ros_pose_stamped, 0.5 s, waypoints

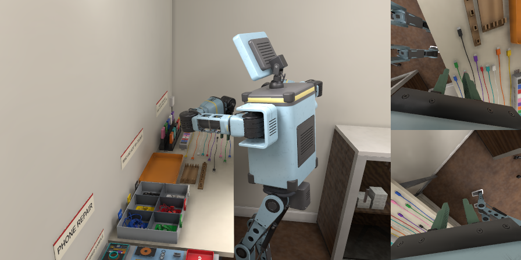R 317 -538 175, 0 0 -100, -100 0 0, 34. L 314 -26 178, 1 1 -100, 100 -2 1, 33. Base. Camera -572 1469 872, 55 -75 -35, -80 -60 3
right_pose: {position: {x: 0.3165, y: -0.5385, z: 0.1751}, orientation: {x: -0.706, y: 0.708, z: -0.002, w: 0.000}}
right_gripper: {position: 0.0337}
left_pose: {position: {x: 0.3145, y: -0.0264, z: 0.1775}, orientation: {x: -0.715, y: -0.699, z: -0.004, w: 0.000}}
left_gripper: {position: 0.0330}
base: {forward: 0.0000, left: 0.0000, turn_left: 0.000}

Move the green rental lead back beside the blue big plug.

right_pose: {position: {x: 0.3164, y: -0.5403, z: 0.1740}, orientation: {x: -0.706, y: 0.708, z: -0.002, w: 0.001}}
left_pose: {position: {x: 0.3144, y: -0.0283, z: 0.1775}, orientation: {x: -0.715, y: -0.699, z: -0.005, w: 0.001}}
base: {forward: 0.0006, left: -0.0549, turn_left: 0.144}
